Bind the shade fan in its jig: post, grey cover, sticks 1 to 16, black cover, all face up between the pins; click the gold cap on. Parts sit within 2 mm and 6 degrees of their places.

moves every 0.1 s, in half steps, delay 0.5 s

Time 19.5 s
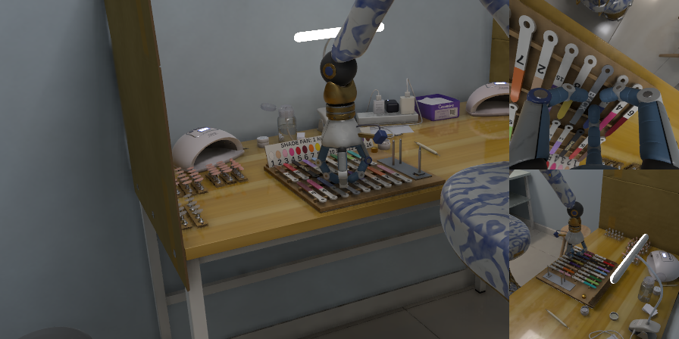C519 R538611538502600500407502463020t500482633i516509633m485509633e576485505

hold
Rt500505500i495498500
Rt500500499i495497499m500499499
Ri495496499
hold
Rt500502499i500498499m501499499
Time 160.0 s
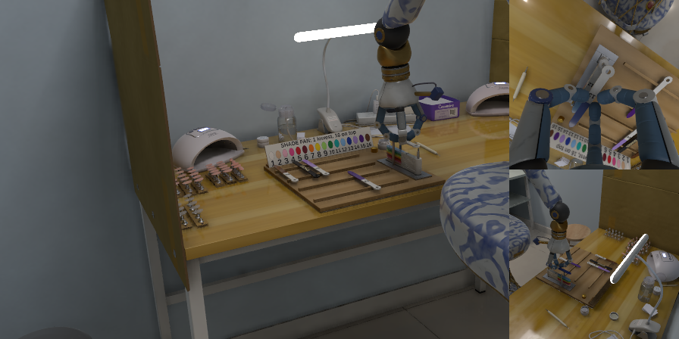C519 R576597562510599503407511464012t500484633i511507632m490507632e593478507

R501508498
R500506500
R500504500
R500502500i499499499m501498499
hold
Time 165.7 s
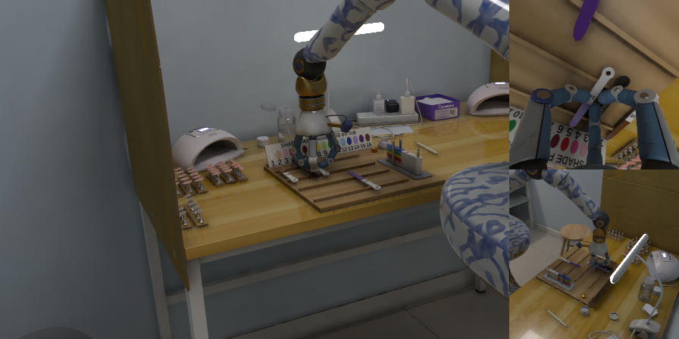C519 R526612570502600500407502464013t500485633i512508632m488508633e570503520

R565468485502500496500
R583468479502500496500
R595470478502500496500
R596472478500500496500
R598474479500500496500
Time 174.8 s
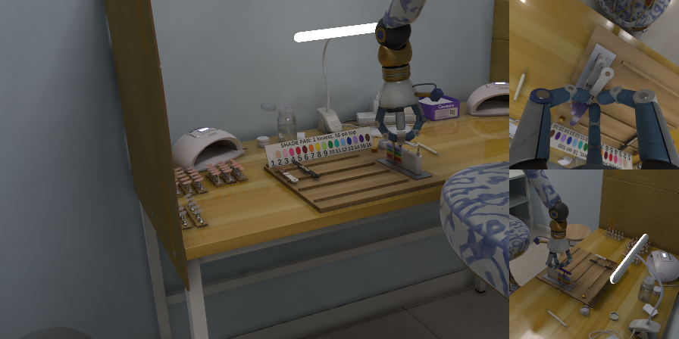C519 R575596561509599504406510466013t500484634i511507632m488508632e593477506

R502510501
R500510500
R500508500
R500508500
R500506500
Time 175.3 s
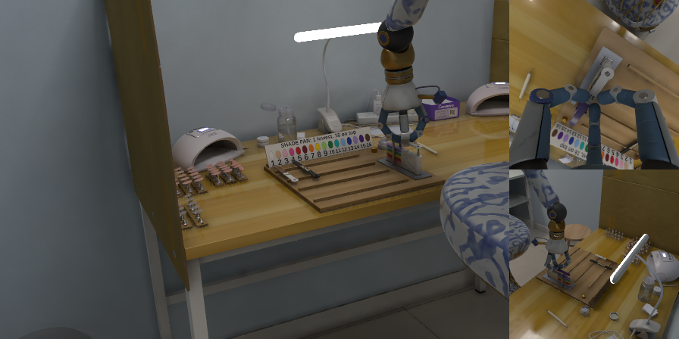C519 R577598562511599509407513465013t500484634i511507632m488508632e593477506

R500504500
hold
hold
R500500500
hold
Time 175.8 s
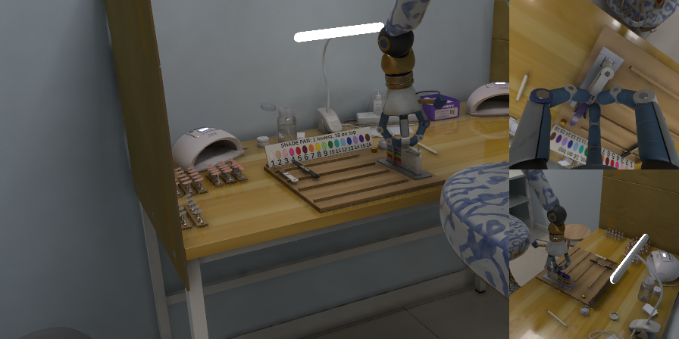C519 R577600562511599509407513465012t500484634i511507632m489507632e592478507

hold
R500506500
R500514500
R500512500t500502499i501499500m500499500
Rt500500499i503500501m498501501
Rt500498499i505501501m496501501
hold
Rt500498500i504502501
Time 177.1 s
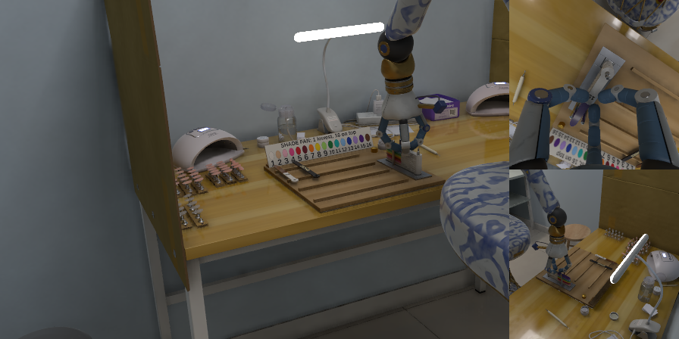C519 R577602562511599509407513465018t500482632i514508632m485508633e591479508

R500498500
R500492500
R496488500
R473488502499500502500
R445490500497500503500
R419498500497500503500
R402504501497500503500e454526506
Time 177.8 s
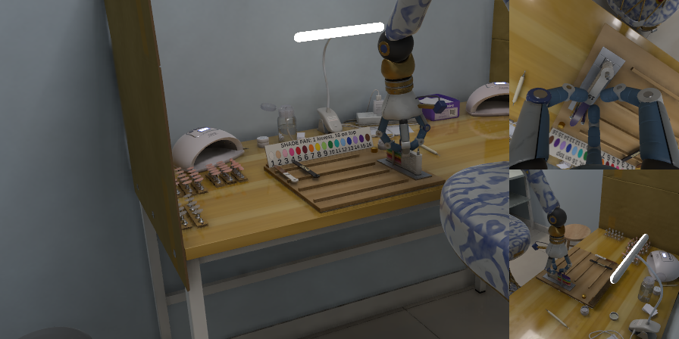C519 R577602562511599509407513465020t500482633i516509633m485509633e591479508

R391508501496500505500e447532507
R388510502e448536510
R390512503498500506500e451540514
R391514501498500506500
R391516501498500506500
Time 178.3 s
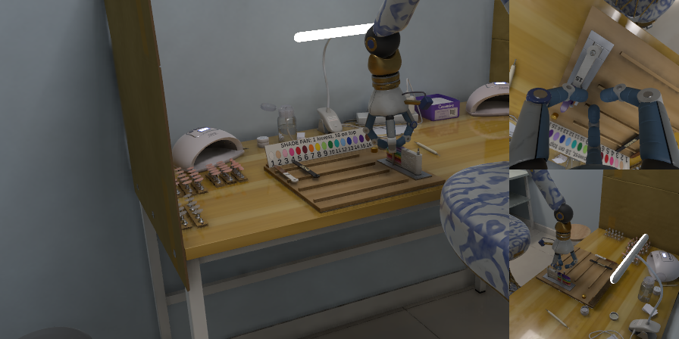C519 R564600562509599507407511465020t500482633i516509633m485509633e585481508

R391516501498500506500
R394518502498500506500
R401520503498500506500
R419520502498500506500
R441518501498500506500
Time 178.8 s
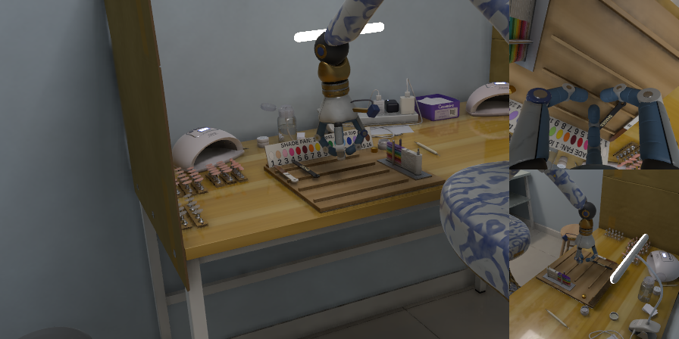C519 R535603562506600504407507464020t500482633i516509633m485509633e572493511

R471510501
R490504502
hold
R500498500
hold
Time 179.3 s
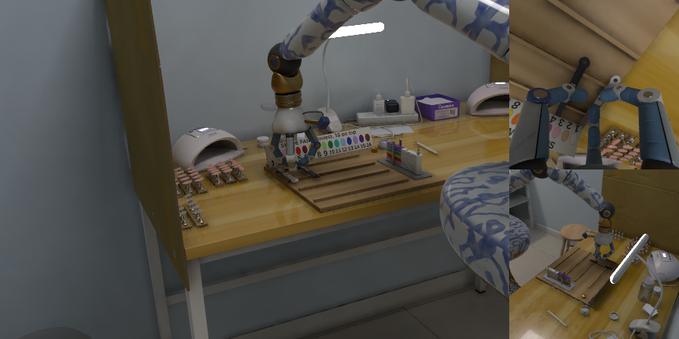C519 R510608563503600501407503464020t500482633i516509633m485509633e561508515

hold
hold
R502498501
hold
hold
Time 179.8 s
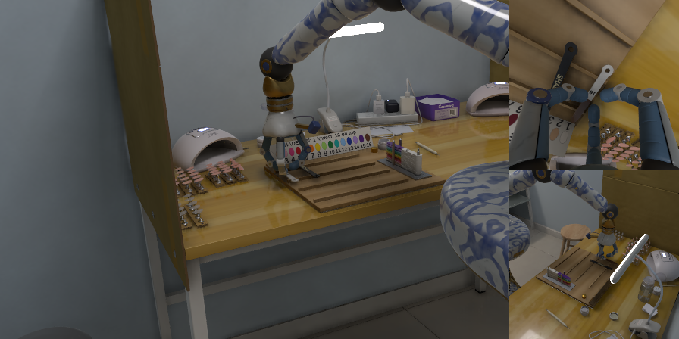C519 R508609563502600501407502464020t500482633i516509633m485509633e561508515

R500500500
hold
R500504500
R500512500
R500516500500502500500
R500514500
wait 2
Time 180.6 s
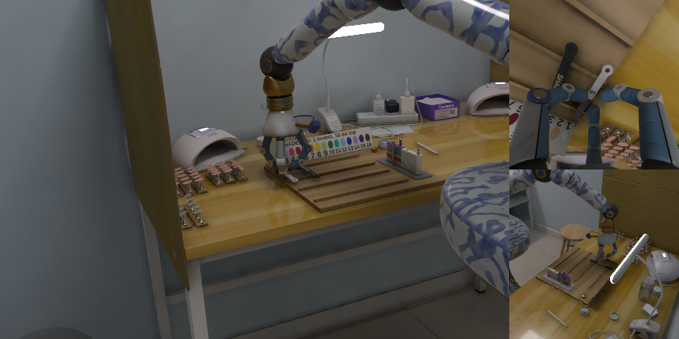C519 R508609563502600501407502464020t500482633i516509633m485509633e561509515

R500502500t500503500i497498500m502499501
Rt500505500i495497500m504498501
Rt500505500
Rt500499500i495497500m503498501
Rt500499499i500499499m503498501
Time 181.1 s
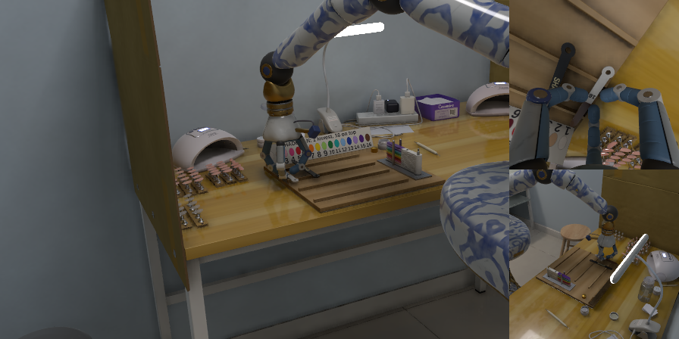C519 R508612563502600501406502465020t500482633i516509633m485508632e560510515

Rm504498501
hold
Rm503498501
Rt500501500i500499500m499500501
Rt500502499i498498499m500500499
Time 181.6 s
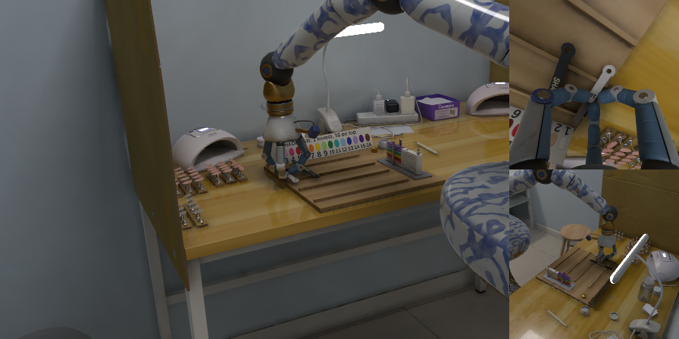C519 R508612563502600501406502465011t500484633i511507634m491505632e560510515

hold
Rt500503499i497498499m501500500
Ri498498499
hold
hold
Rt500502499i499498499
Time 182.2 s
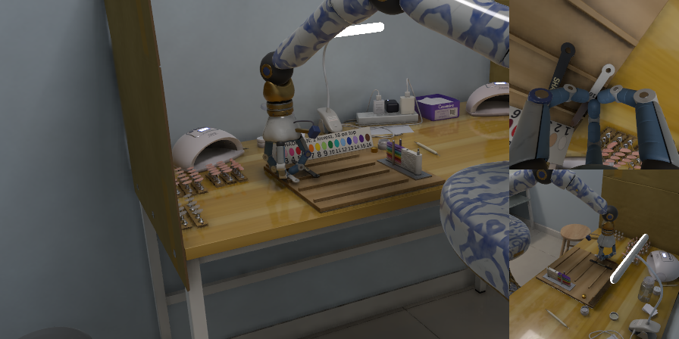C519 R508612563502600501406502465008t500484633i512507632m494503631e560510515

Rt500501500i500499500
Rt500499500i501500500m499500500
Rt500498500i501501500m498501500
Rt500497500i502501500m497501500
Rt500497500i503502500m497502500
Rt500497500i503502500m496503501
Rt500499500
Rt500501500i502501500
Rt500501500
hold
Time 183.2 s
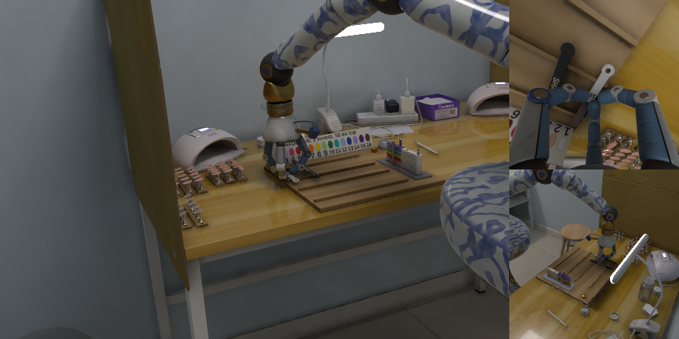C519 R508612563502600501406502465012t500481633i512508633m493504631e560510515

R500496500m499500500
R500490500m498500500
R500486500m496502501
R501484498t500501500i500499500m495503501
hold
R500496500m497502501
hold
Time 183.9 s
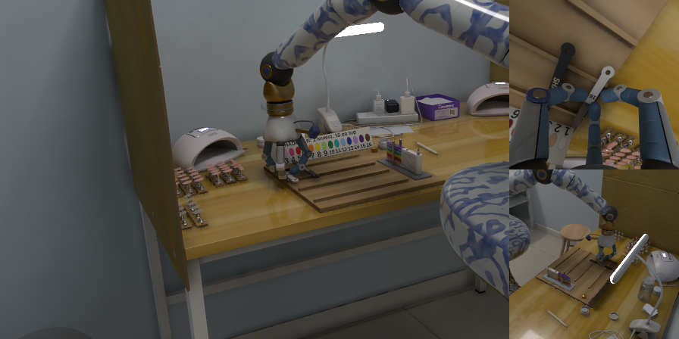C519 R508611563502600501406502465016t500481633i515510633m491506631e560510515

hold
R500506500500496500500m499500500
R500514500500492500500
R500514500
R500510500
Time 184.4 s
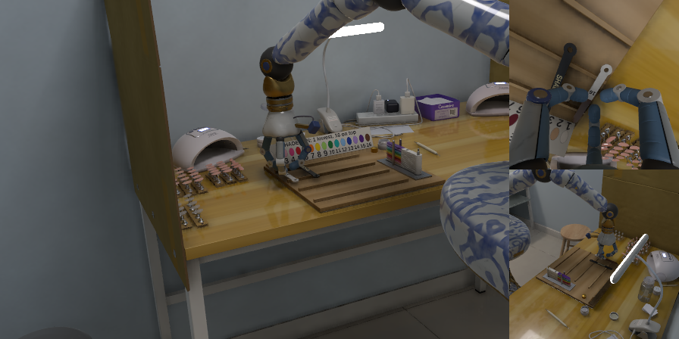C519 R508609563502600501406502465019t500482633i515509633m485509632e561509515

hold
hold
Rt500503500i498498500m502499500
Rt500506500i496497500m504497500
Ri496497500
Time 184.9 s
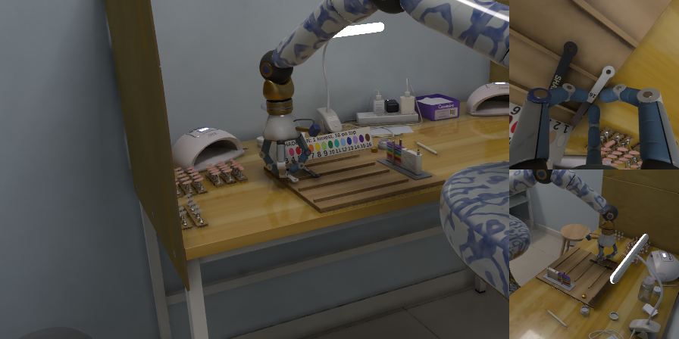C519 R508611563502600501408502462020t500482633i515509633m484509633e560510515

Rt500500499i499500500m504497500
Rt500500499m505497499
Ri501500499m505496499
Rt500503498i497498498m502498498
hold
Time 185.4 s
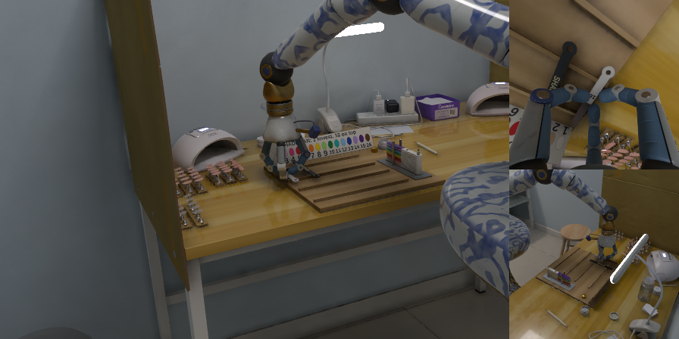C519 R508612563502600501408502462015t500485634i513508633m486508633e560510515

Rm500498498
Ri499498499
Rt500503499
hold
hold
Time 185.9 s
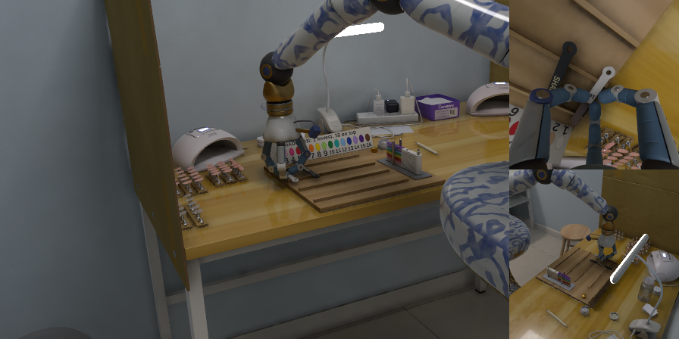C519 R508612563502600501408502462012t500484633i511508632m490508633e560510515

R500494500
R503486499
R522480499
R548476499501500498500
R577474498502500496500
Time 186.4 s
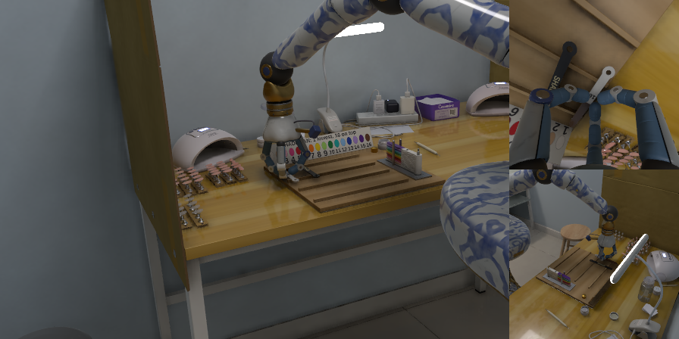C519 R508612563502600501408502462012t500484633i511508632m490508633e560510515

R596472496
R608474497500500496500
R612476498500500496500e548442484
R610478497501500494500e547448481
R610478497e550454485
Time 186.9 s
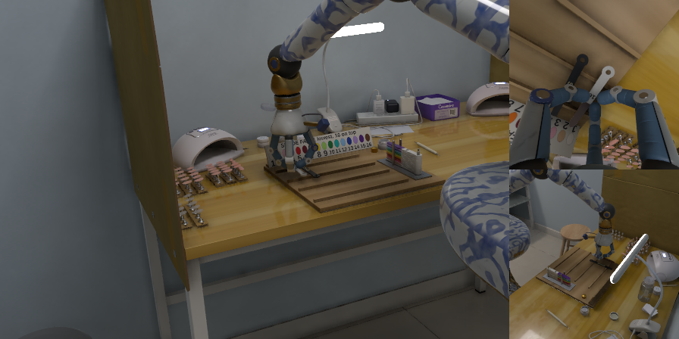C519 R517607562503600501408503462012t500484634i511508632m490507633e565502514

R611480500502502496500
R611480500502502496500
R606482498501500494500
R598484499
R578488501500500496500
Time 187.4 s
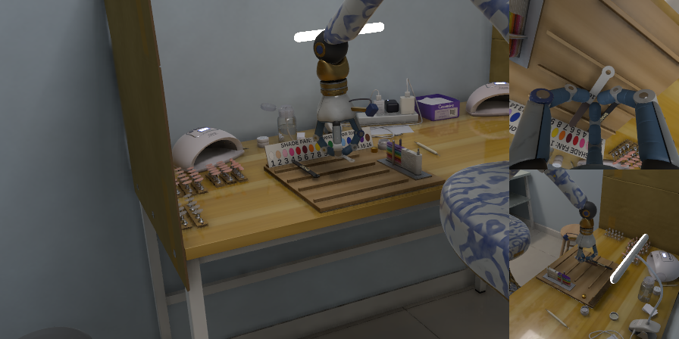C519 R545601562505600503408506462012t500484634i511508632m490507632e579486510

R554492501500502496500
R528496501
R508498501501500498500
hold
hold
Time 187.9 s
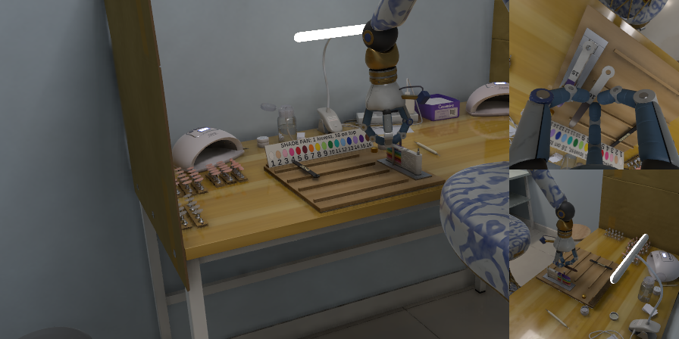C519 R571597562508600504408509463012t500484634i511507632m490507632e592478507

hold
hold
R510502502500502496500
R517504505501502494500
R513506506
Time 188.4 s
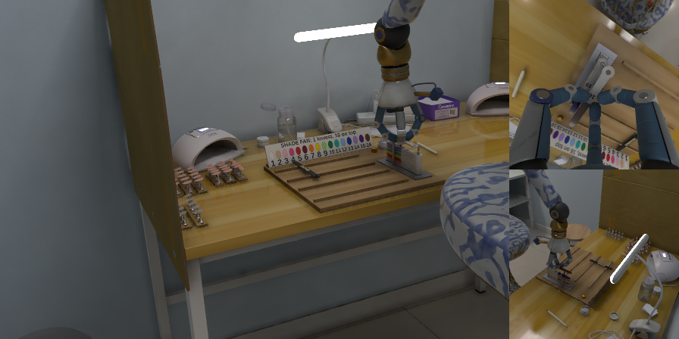C519 R575596562509599504408510463012t500484634i511507632m490507632e593477507

R504508502
R500510500
R500510500
R500510500
R500508500
R500506500
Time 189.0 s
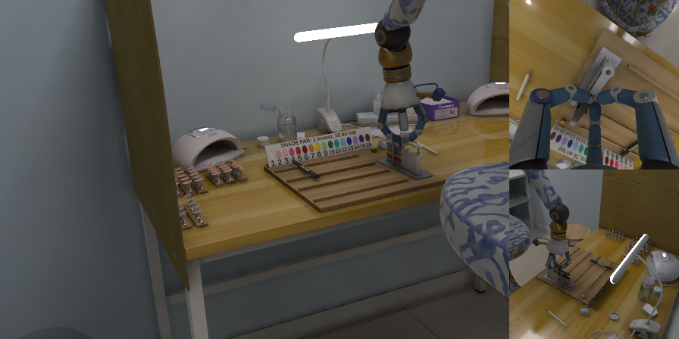C519 R577597563512599504408513464012t500484634i511507632m490507632e592478507

R500504500
hold
hold
hold
R500504500
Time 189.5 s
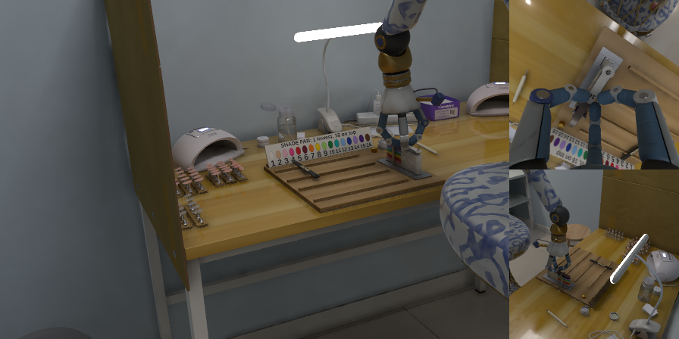C519 R577600563512599504408513464012t500484634i511507632m490507632e591479509

R501508498t500503498i499498500m501498499
R501508498t500502498i500499500m499499499
Rt500500499i503500501m497500500
Rt500498499i505501500m495501500
Ri505502501m495502501
hold
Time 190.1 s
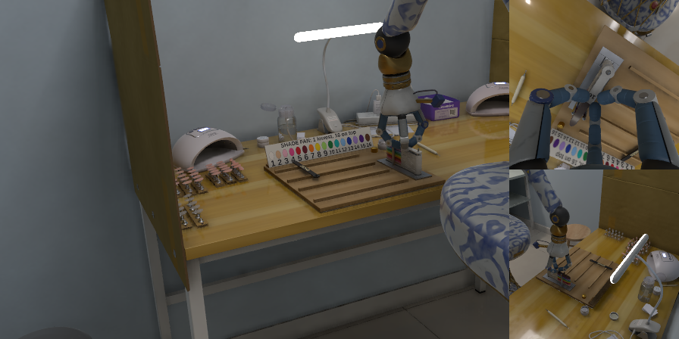C519 R577601563512599504408513464012t500484634i511507632m490507632e591479509

Rm498501500
hold
hold
R500492500
R496486500
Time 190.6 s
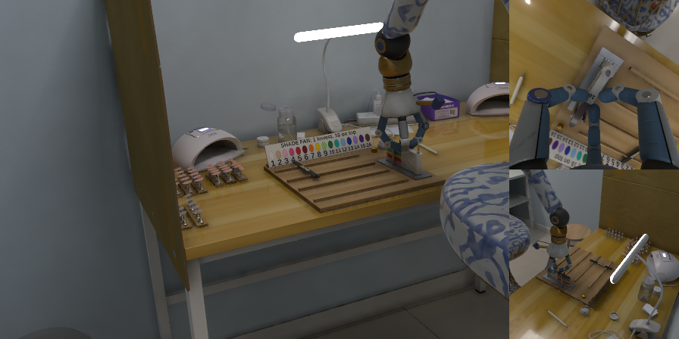C519 R577602563512599504408513464020t500482633i515509633m485509633e591480509

R474486504499500502500
R447492506498500504500
R418502508498500504500
R400508509498500506500
R391514510
R392516508499500506500
R392518508499500506500e447544512
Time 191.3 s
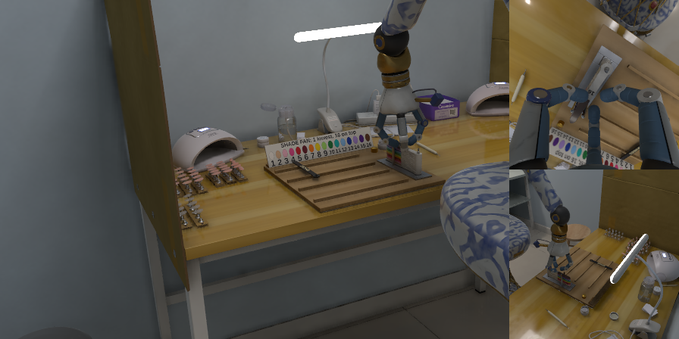C519 R574599563511599504408512464020t500482633i516509633m484509632e590480509

R393520510499500506500
R396522509499500506500
R400522509499500506500
R421522507499502508500
R443522506
